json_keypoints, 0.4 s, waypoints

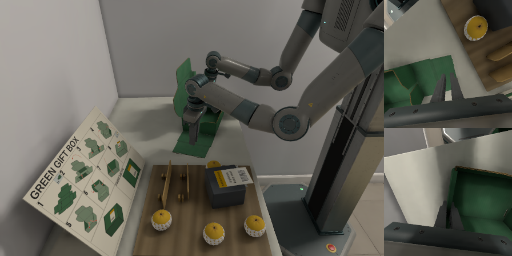R 555 -283 37, 13 -4 -99, 31 95 0, 9. L 626 71 66, 7 -7 -100, 42 91 -3, 14. Base. Camera 635 897 689, 0 -83 -56, -100 1 -1
{"right": {"points": [538.7, -278.2, 155.8, 550.3, -297.0, 37.0, 559.3, -269.5, 37.0]}, "left": {"points": [618.4, 79.6, 185.2, 633.3, 86.9, 65.2, 619.2, 56.0, 66.3]}, "base": [0.0, 0.0, 0.000]}

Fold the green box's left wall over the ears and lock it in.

{"right": {"points": [538.3, -278.3, 152.9, 550.0, -296.5, 34.0, 558.6, -270.2, 34.1]}, "left": {"points": [655.4, 109.9, 148.6, 661.9, 129.7, 29.2, 651.1, 97.5, 28.1]}}
